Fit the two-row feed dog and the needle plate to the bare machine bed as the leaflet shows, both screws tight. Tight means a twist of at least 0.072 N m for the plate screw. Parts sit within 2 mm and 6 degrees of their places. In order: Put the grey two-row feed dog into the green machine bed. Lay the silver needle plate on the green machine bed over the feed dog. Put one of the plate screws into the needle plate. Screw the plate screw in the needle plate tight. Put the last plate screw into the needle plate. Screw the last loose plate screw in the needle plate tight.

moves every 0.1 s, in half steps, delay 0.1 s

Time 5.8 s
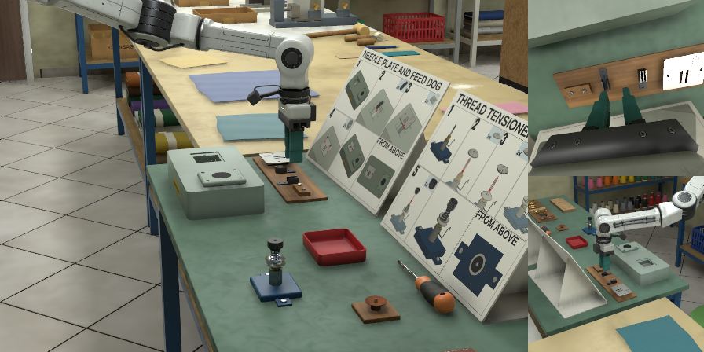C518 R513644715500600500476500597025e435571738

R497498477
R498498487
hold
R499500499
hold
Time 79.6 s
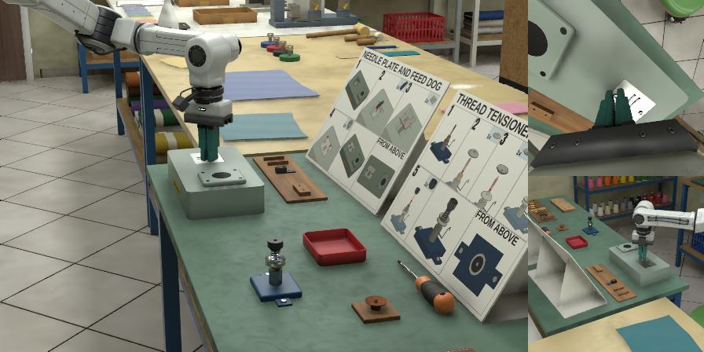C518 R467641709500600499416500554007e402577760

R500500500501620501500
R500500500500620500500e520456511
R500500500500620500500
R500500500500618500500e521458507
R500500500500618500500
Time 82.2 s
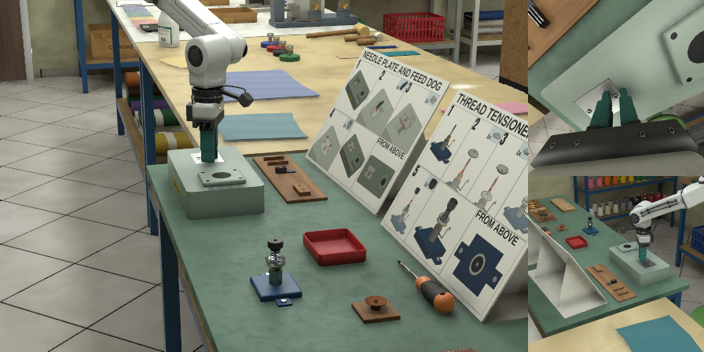C518 R467642709500600500483500401017e419543763

R500500500501462499500e500500500
R500500500501424499500
R500500500500400500500e492516503
R500500500500388500500
R500498500501382499500e487520505
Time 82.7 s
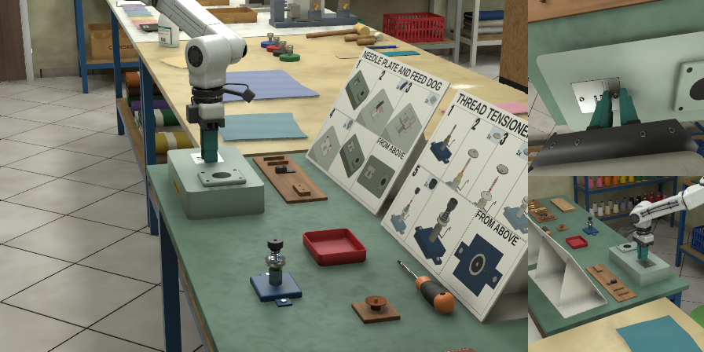C518 R467642709500600500540500408017e418544763

R500500500501380499500
R500500500501380499500e487520505
R500500500500380500500
R500498500500380500500
R500500500501380499500e484528502
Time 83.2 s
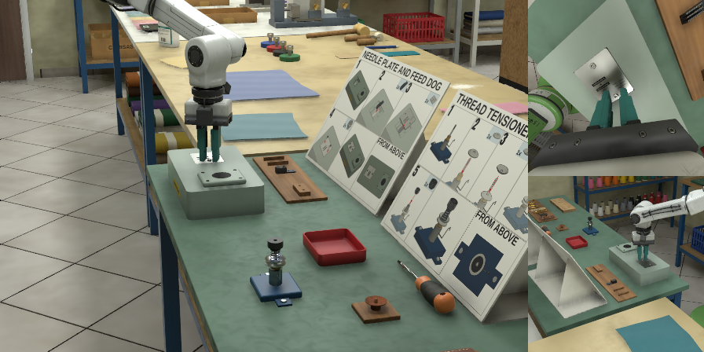C518 R467642709500600500600500495017e414551764

R499500499501382499500
R500500500500382500500e486526500
R500498500500380500500
R500500500501380499500
R500500500501380499500
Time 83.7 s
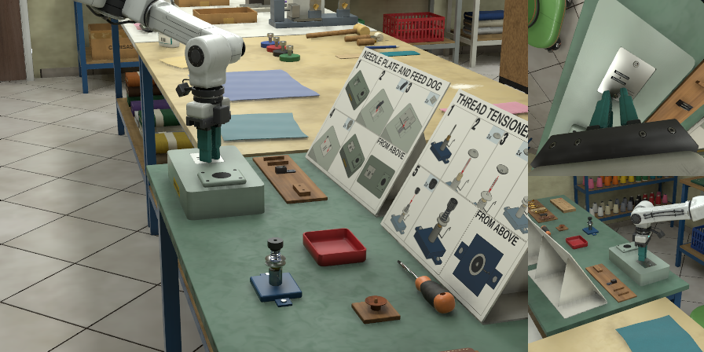C518 R467641710500600500549500587017e410559764

R500500500500382500500e483536495
R500500500500382500500
R499500501500380500500
R499500499500380500500e481542488
R499498499500382500500
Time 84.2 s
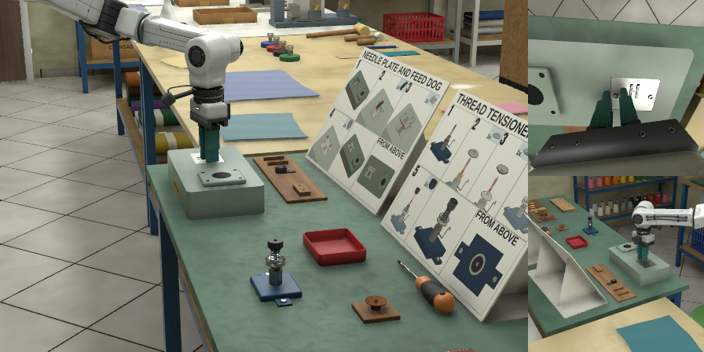C518 R467642710500600500444500583017e405570762

R500500500501382499500e481542485
R500500500501380499500
R500500500500380500500e482546478
R500500500500382500500
R500498500500394500500
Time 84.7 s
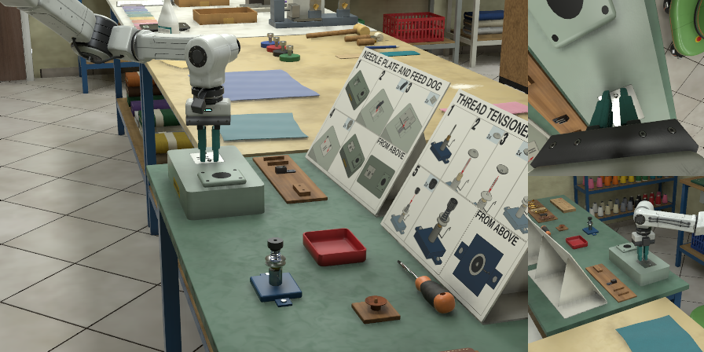C518 R467642710500600500401500486017e399582757

R499498499500412500483e488536478
R499500499503446500500
hold
R500500500500498500500
hold
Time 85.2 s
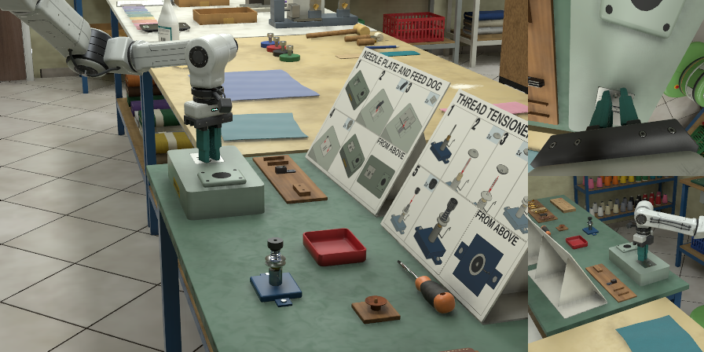C518 R467642710500600500422500438013e397590753

hold
R500498500500506500500
R500498500500536500500
R500498500500572500500e513466521
R500498500500600500500
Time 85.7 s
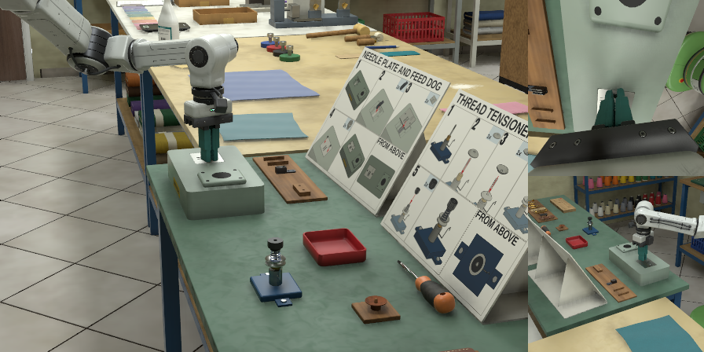C518 R467642710500600500412500453007e397589754

R500500500500614500500e519450526
R500498500500618500500
R500498500500618500500e522450521
R500498500501620501500
R499498499501620501500e524452515
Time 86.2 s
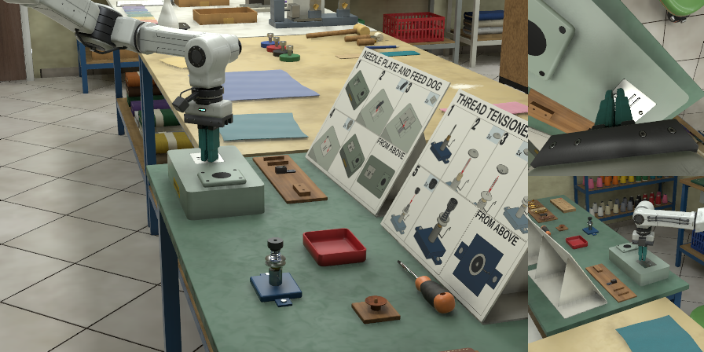C518 R467642710500600500416500554007e402576760

R499498499500618500500
R499498499499618501500e520456511
R500498500500620503500
R500498500501620501500e521458507
R499498501500620500500
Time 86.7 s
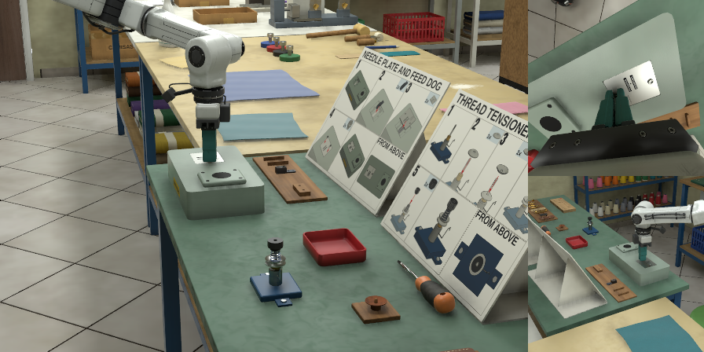C518 R467642709500600500511500599007e408564763

R500498500500620500500e518462504
R500498500500618500500
R500498500500618500500e518462501
R499498501500620500500
R500498500500620500500
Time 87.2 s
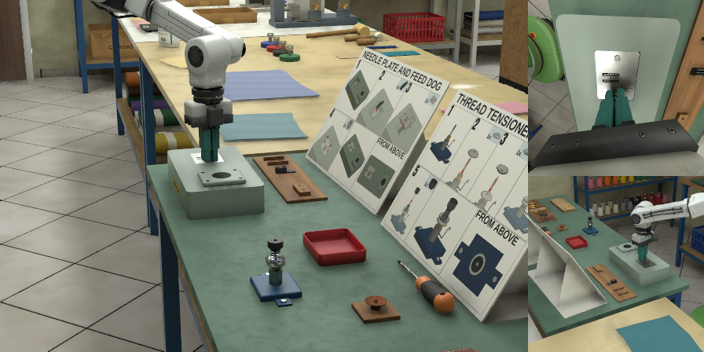C518 R467642709500600500594500535007e412555764

R500498500500620500500e516470498
R500498500500620500500
R500498500500618500500
R500498500500618500500e515474495
R500498500500620500500
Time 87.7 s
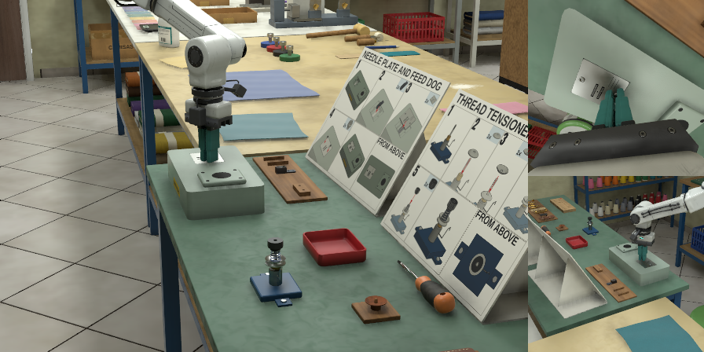C518 R467642709500600500573500432007e416548764

R500498500500618500500
R500498500500608500500e513478495
R501498499500590500514
R501498499500554500510
hold
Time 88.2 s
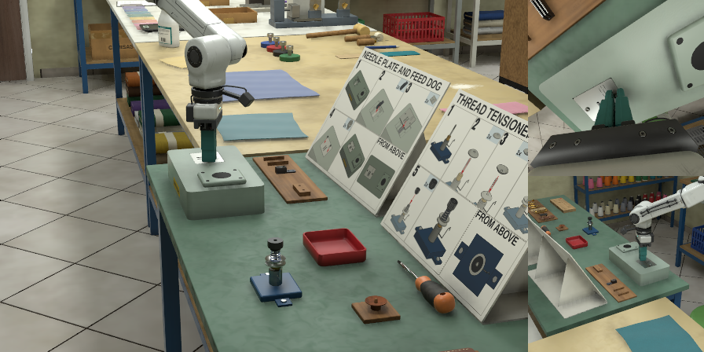C518 R467642709500600500487500401007e419542762

hold
hold
hold
hold
hold
R500500500500464500500
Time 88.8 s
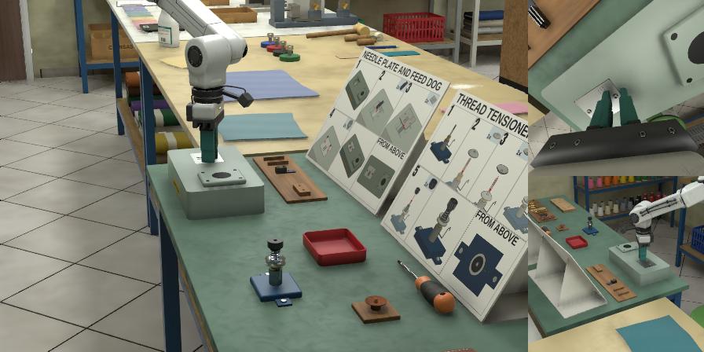C518 R467642709500600500484500401017e420542762

R500500500500424500500e490512504
R499500501500398500500
R499500501501388499500e490514504
R500500500501382499500
R500498500500380500500
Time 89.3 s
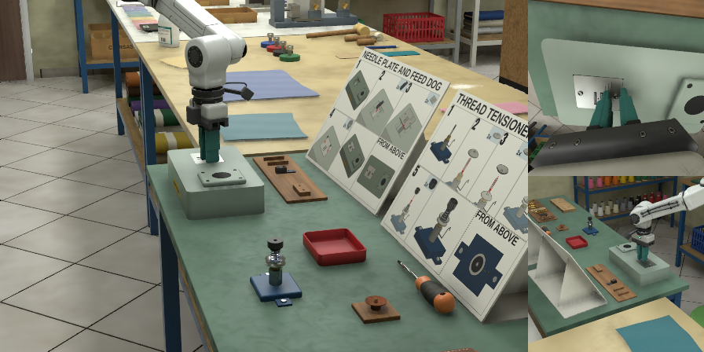C518 R467642710500600500559500419017e418545763

R499500499500380500500e486526503
R500500500501382499500
R500500500501382499500e487524502
R500500500500380500500
R499500499500380500500e486528500
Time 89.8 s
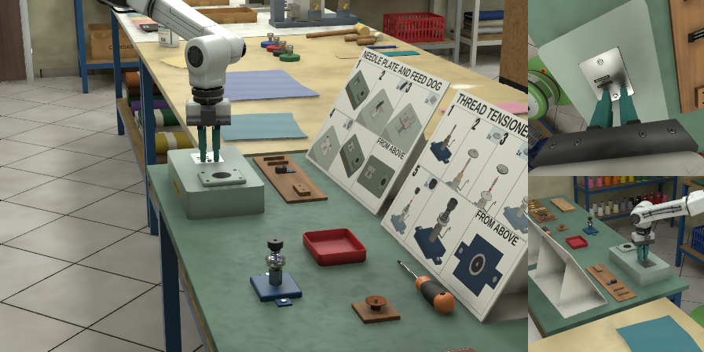C518 R467642710500600500599500517017e414552764

R500500500501380499500
R500498500501380499500
R499500501500380500500e486530498
R499500501500382500500
R500500500500382500500
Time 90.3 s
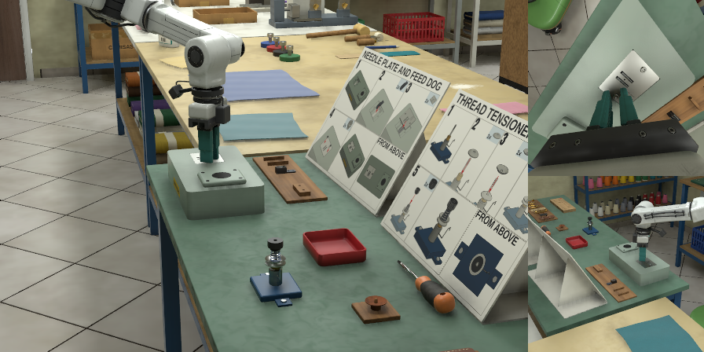C518 R467642710500600500528500596017e409560764

R500498497500380500500
R500498500501380499500e483538492
R500500500501382499500
R500500500500382500500e483542486
R500500500500380500500
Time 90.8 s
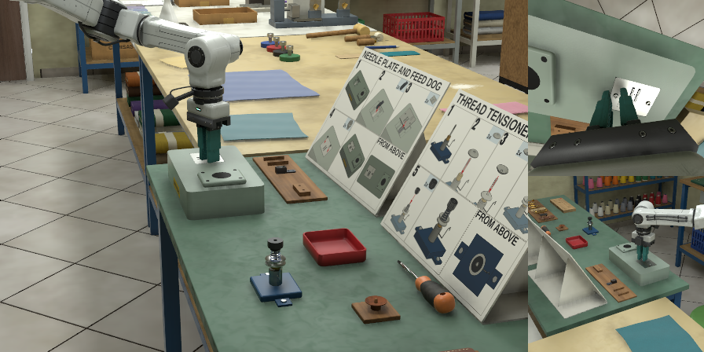C518 R467642710500600500427500569017e404571762

R500500500501380499500e481544482
R499500499501380499500
R499500499500384500500e482546478
R499500499500394500500
R500498500501410499483
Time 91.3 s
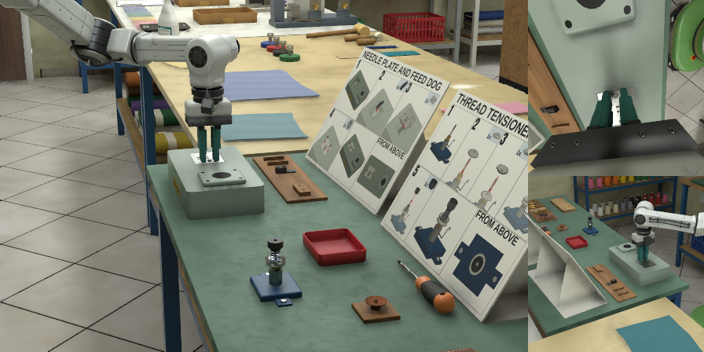C518 R467642710500600500406500467017e399584756

R500498500501446499500
R500500500e500502497
R500500500500498500500
hold
hold
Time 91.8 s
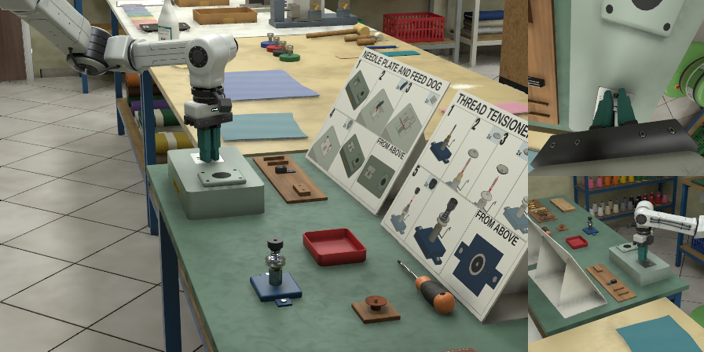C518 R467642710500600500422500438008e397589753

hold
hold
R500500500500506500500
R500500500500536500500
R500500500500572500500
R500500500500598500500e518454525
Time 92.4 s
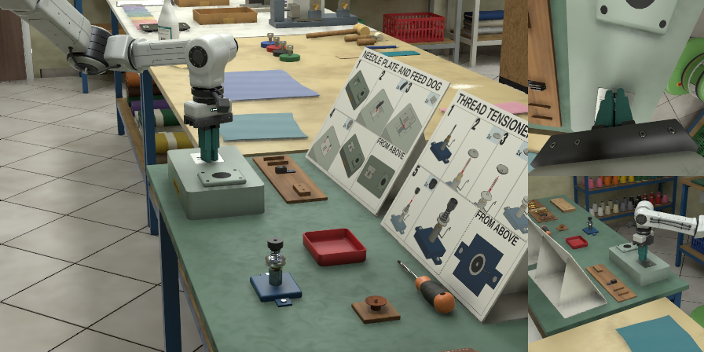C518 R467642710500600500415500447007e397588754

R500500500500612500500
R500500500501618501500
R500500500501620501500e525450521
R500500500500620503500
R500500500499620501500e522452515
